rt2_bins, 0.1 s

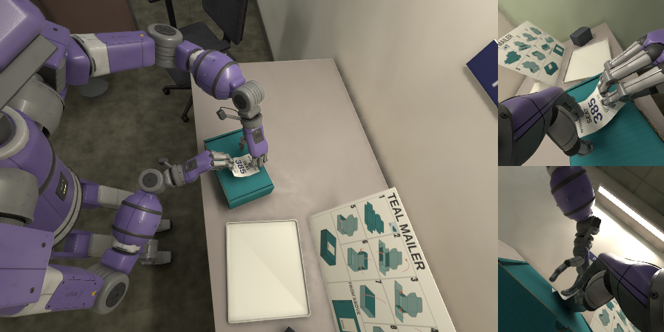R 436 96 118, 83 8 -56, 52 26 81, 8, tips 16 41 122, 19 65 127, 4 64 125, -11 59 121. L 508 137 95, -14 12 -98, -46 87 17, 48, tips 15 -15 124, 21 -79 125, 4 -77 125, -12 -79 122. Base. Camera 416 -223 810, 12 41 -91, 99 -9 9

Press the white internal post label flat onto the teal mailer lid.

0 125 126 129 134 137 119 246 128 128 128 128 128 128 128 128 128 128 128 128 128 128 128 128 128 128 106 128 128 128 128 128 128 128 127 128 128 128 128 128 128 128
